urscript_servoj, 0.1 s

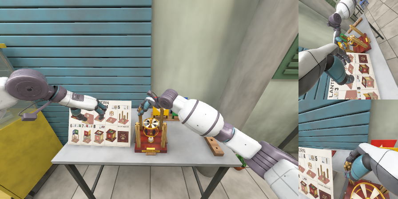R joints 90 32 -57 103 52 -60 74, 804 63 186, -3 64 -76, 100 2 -3, 20, tips 21 37 153, 34 76 155, 9 77 154. L joints 105 77 -63 125 88 -59 -27, 641 287 271, 37 14 -92, -36 93 0, 50, tips 21 -23 153, 34 -93 155, 9 -94 155. Torso joints 391. Base. Head 0 29. Camera 241 0 589, 88 0 -48, 0 -100 0
servoj([1.5645, 0.5671, -0.9928, 1.8003, 0.9113, -1.0500, 1.2897]) # right
rq_move(213) # right
set_thumb([0.021, 0.037, 0.153]) # right
set_index([0.034, 0.076, 0.155]) # right
set_middle([0.009, 0.077, 0.154]) # right
servoj([1.8277, 1.3374, -1.0908, 2.1899, 1.5384, -1.0334, -0.4768]) # left
rq_move(147) # left
set_thumb([0.021, -0.023, 0.153]) # left
set_index([0.034, -0.093, 0.155]) # left
set_middle([0.009, -0.094, 0.155]) # left
set_torso([0.391])
set_base([0.000, 0.000, 0.0000])
set_head([0.0013, 0.4984])

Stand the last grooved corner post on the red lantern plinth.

rq_move(207) # right
set_thumb([0.021, 0.035, 0.153]) # right
set_index([0.034, 0.079, 0.155]) # right
set_middle([0.009, 0.080, 0.154]) # right
set_thumb([0.022, -0.022, 0.154]) # left
set_base([0.000, 0.000, 0.0001])
